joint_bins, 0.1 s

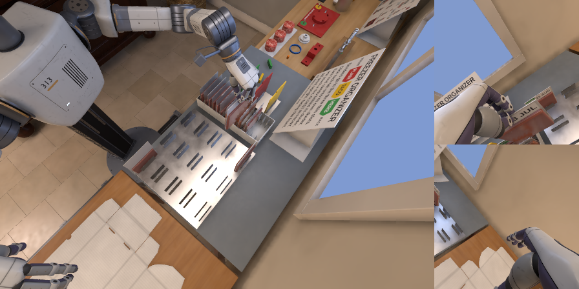R joints 109 78 -63 109 -91 100 -151, 450 -401 465, 0 0 -100, 100 0 0, 96, tips 15 -12 123, 21 106 124, 4 106 125, -13 107 122, -28 104 102. L joints 77 36 -50 88 61 -83 24, 665 175 336, 5 -7 -100, -95 31 -7, 0, tips 15 -42 124, 24 -52 125, 6 -52 124, -10 -43 56, -22 -42 51. Torso joints 709. Base. Camera 730 -209 906, -12 33 -94, 93 37 1

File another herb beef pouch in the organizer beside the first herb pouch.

128 128 128 128 128 128 128 255 128 128 128 128 128 128 128 128 128 128 128 128 128 128 128 130 124 130 106 131 134 113 0 128 128 128 128 128 128 128 128 128 128 128 128 128 128 128 128 128 128 128
